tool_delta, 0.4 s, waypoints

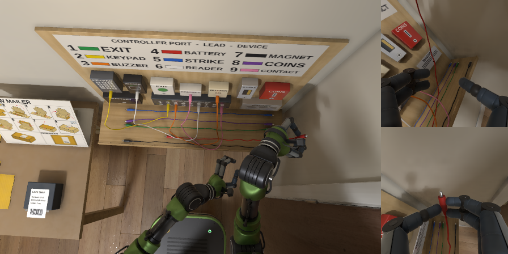R 332 885 163, 80 57 20, 12 17 -98, 6, tips 0 -13 128, 12 10 130, -12 10 131. L 155 1096 97, 67 21 71, 41 70 -59, 48, tips 0 33 129, 12 -32 131, -12 -32 131. Base. Camera 1268, -2 98 22, 100 2 0

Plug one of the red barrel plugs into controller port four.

R500500500500500500494t500502499i500498499m500499499 L583435608495509475500t500500500i500500500m500500500 B500500500
